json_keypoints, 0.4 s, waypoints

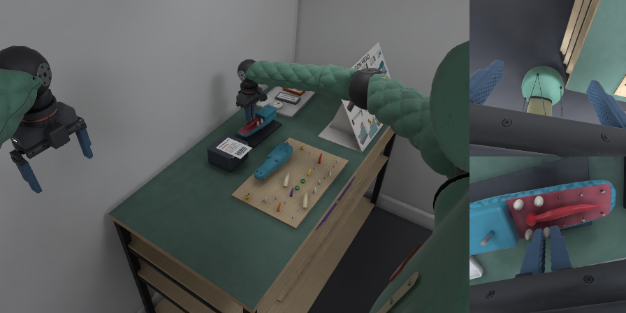R 910 -726 85, 0 0 -100, 7 100 0, 9. L 783 115 499, 0 0 -100, 0 -100 0, 110. Base. Camera 153 374 1007, 46 -61 -65, -81 -58 -4
{"right": {"points": [910.3, -726.2, 205.0, 909.3, -740.9, 85.0, 911.2, -712.0, 85.0]}, "left": {"points": [782.9, 114.6, 618.8, 782.7, 49.9, 498.6, 782.7, 179.9, 499.0]}, "base": [0.0, 0.0, 0.000]}

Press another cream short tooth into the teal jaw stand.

{"right": {"points": [910.0, -726.6, 200.1, 909.2, -737.0, 80.1, 910.5, -717.0, 80.0]}, "left": {"points": [783.6, 115.0, 618.4, 783.3, 50.2, 498.3, 783.3, 180.2, 498.5]}, "base": [-0.1, 0.0, 0.000]}
